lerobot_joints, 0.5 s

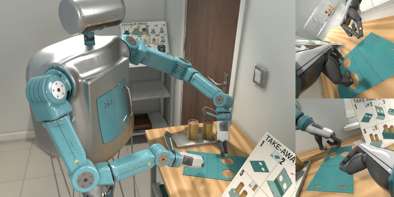R joints 19 5 -51 88 9 -34 72, 426 131 63, 0 79 -62, 100 1 0, 0, tips 14 38 124, 18 49 125, 6 44 68. L joints 55 47 -69 79 95 -48 -57, 504 227 64, 9 1 -100, -31 95 -2, 27, tips 16 -18 107, 16 -76 107, 6 -44 74. Torso joints 423. Base. Camera 669 -838 843, -39 80 -45, 90 43 -1
{"right_j1.pos": 19.0, "right_j2.pos": 4.8, "right_j3.pos": -50.9, "right_j4.pos": 88.2, "right_j5.pos": 9.1, "right_j6.pos": -34.3, "right_j7.pos": 71.8, "right_grip.pos": 0, "right_thumb_x.pos": 14.2, "right_thumb_y.pos": 37.9, "right_thumb_z.pos": 123.6, "right_index_x.pos": 18.0, "right_index_y.pos": 48.9, "right_index_z.pos": 124.9, "right_middle_x.pos": 6.1, "right_middle_y.pos": 44.0, "right_middle_z.pos": 68.4, "left_j1.pos": 54.6, "left_j2.pos": 46.8, "left_j3.pos": -69.2, "left_j4.pos": 79.3, "left_j5.pos": 94.7, "left_j6.pos": -47.9, "left_j7.pos": -56.7, "left_grip.pos": 28, "left_thumb_x.pos": 15.7, "left_thumb_y.pos": -18.0, "left_thumb_z.pos": 106.6, "left_index_x.pos": 16.3, "left_index_y.pos": -76.0, "left_index_z.pos": 107.4, "left_middle_x.pos": 6.1, "left_middle_y.pos": -43.7, "left_middle_z.pos": 74.4, "t1.pos": 422.7, "forward.pos": 0.0, "left.pos": 0.0, "turn_left.pos": 0.0}

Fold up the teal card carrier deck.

{"right_j1.pos": 20.5, "right_j2.pos": 3.1, "right_j3.pos": -51.9, "right_j4.pos": 76.6, "right_j5.pos": 13.8, "right_j6.pos": -20.5, "right_j7.pos": 71.1, "right_grip.pos": 0, "right_thumb_x.pos": 14.4, "right_thumb_y.pos": 42.7, "right_thumb_z.pos": 123.0, "right_index_x.pos": 17.5, "right_index_y.pos": 50.6, "right_index_z.pos": 124.7, "right_middle_x.pos": 6.1, "right_middle_y.pos": 44.0, "right_middle_z.pos": 68.2, "left_j1.pos": 57.6, "left_j2.pos": 30.6, "left_j3.pos": -67.1, "left_j4.pos": 49.0, "left_j5.pos": 102.2, "left_j6.pos": -58.3, "left_j7.pos": -75.8, "left_grip.pos": 28, "left_thumb_x.pos": 15.7, "left_thumb_y.pos": -17.9, "left_thumb_z.pos": 106.6, "left_index_x.pos": 16.4, "left_index_y.pos": -76.7, "left_index_z.pos": 107.1, "left_middle_x.pos": 6.1, "left_middle_y.pos": -42.9, "left_middle_z.pos": 74.1, "t1.pos": 422.7, "forward.pos": -0.3, "left.pos": -0.1, "turn_left.pos": 0.0}
